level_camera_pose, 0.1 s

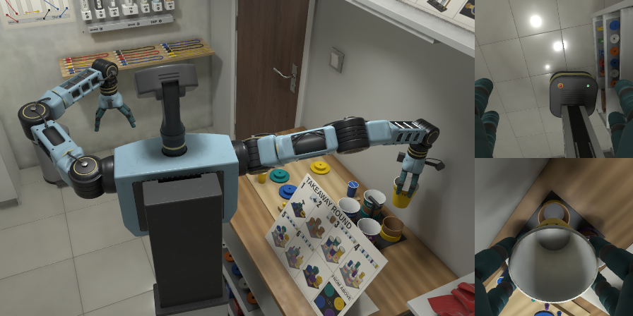R 596 956 1105, 0 100 0, -44 0 -90, 65, tips 19 -41 131, 19 40 131, -19 40 131, -19 -41 131. L -444 877 1345, 0 100 0, 97 0 23, 112, tips 19 66 131, 19 -66 131, -19 -66 131, -19 66 131. Base. Camera 1207, 1 61 79, 100 -2 0
R649739526500600500456500410065t500500500i500500500m500500500r500500500 L389719586500600500597500523112t500500500i500500500m500500500r500500500 B500500500

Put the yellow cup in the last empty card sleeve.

R649748526500600500456500410063i500499500m500499500r500502500
